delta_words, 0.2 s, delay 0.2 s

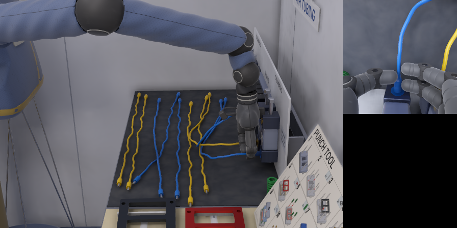R 216 766 1424, 6 100 -1, 2 1 100, 6, tips 0 -16 158, 15 11 159, -15 14 159. Base. Camera 821, -1 40 92, 100 3 0

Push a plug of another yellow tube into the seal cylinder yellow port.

R left 29 up 32 near 7 tipaway 0 open 15t500493501i500510501m500508501
